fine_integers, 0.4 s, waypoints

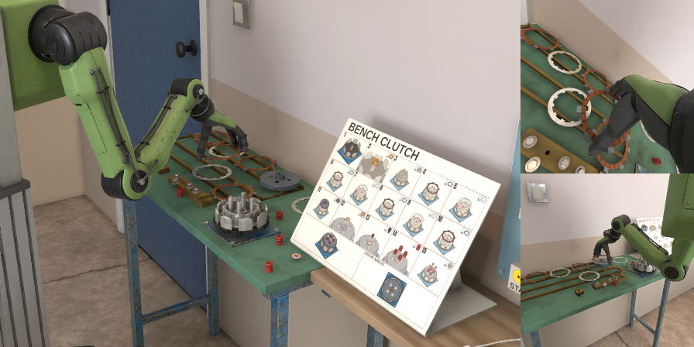R 479 -216 101, 1 1 -100, 97 -26 1, 96, tips 16 -16 122, 22 108 122, 4 105 124, -14 111 119. Base. Camera -952 -1422 844, 74 55 -40, 60 -80 1
47891,-21621,10116,-24887,-19160,-234,9600,1601,-1589,12166,2180,10774,12241,379,10537,12437,-1384,11058,11875,0,0,0

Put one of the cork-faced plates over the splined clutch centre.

47869,-21612,10095,-24877,-19174,-230,9296,1634,-1162,12315,2197,10697,12281,380,10393,12466,-1352,10935,11910,0,0,-382
